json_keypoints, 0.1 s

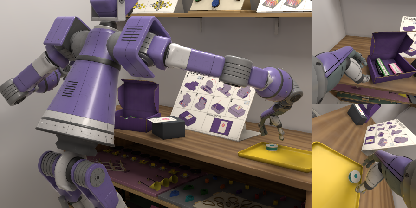R 476 -494 65, 23 -9 -97, 35 94 0, 73, tips 15 3 125, 24 91 125, 6 90 125, -10 40 66. L 356 341 133, 15 -56 -82, -96 -27 0, 31, tips 15 -24 125, 24 -70 126, 6 -70 125, -10 -40 66. Base. Camera -1154 -1120 524, 79 58 -19, 59 -81 0
{"right": {"points": [448.7, -482.9, 181.7, 459.4, -537.0, 65.4, 492.2, -450.1, 65.1], "thumb": [14.6, 2.6, 124.6], "index": [23.9, 90.6, 125.2], "middle": [6.2, 90.4, 125.3], "ring": [-9.8, 40.0, 65.6]}, "left": {"points": [338.3, 407.9, 230.8, 331.6, 334.4, 132.7, 381.3, 348.1, 132.6], "thumb": [15.0, -23.6, 124.5], "index": [23.9, -70.0, 125.7], "middle": [5.9, -70.1, 125.1], "ring": [-9.9, -40.5, 65.8]}, "base": [0.0, 0.0, 0.000]}

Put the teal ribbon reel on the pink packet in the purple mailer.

{"right": {"points": [448.9, -485.2, 167.8, 464.2, -534.1, 51.5, 488.8, -454.1, 51.2], "thumb": [14.6, 6.6, 124.6], "index": [23.9, 84.3, 125.2], "middle": [6.2, 85.1, 125.3], "ring": [-9.8, 40.0, 65.7]}, "left": {"points": [338.3, 407.9, 230.7, 331.6, 334.5, 132.6, 381.2, 348.2, 132.4], "thumb": [14.9, -23.9, 124.5], "index": [23.7, -70.8, 125.6], "ring": [-9.9, -40.5, 65.9]}, "base": [0.0, 0.1, 0.000]}
